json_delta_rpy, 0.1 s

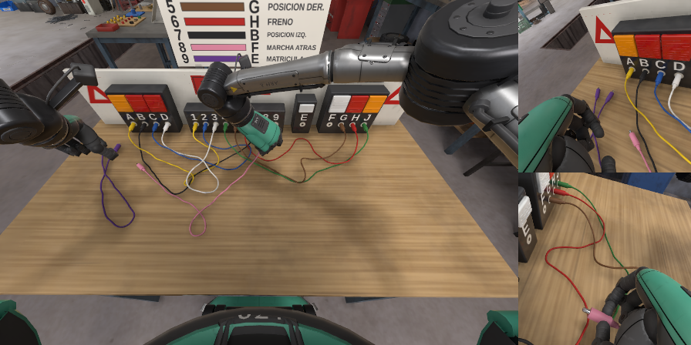R 514 -11 86, 35 7 -93, -28 -94 -17, 1, tips 18 35 106, 19 56 107, 7 45 63, -10 43 56, -22 42 51. L 435 352 138, 19 -16 -97, -64 -77 0, 13, tips 17 -27 107, 17 -66 108, 6 -43 74, -9 -40 66, -22 -39 59. Base. Head 0 46. Camera 128 0 451, 61 0 -79, 0 -100 0

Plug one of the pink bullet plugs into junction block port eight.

{"right": {"position": {"x": 15.8, "y": -2.3, "z": -6.7}, "rotation": {"roll": 0.9, "pitch": -0.4, "yaw": 5.1}, "grip": 0.00}}
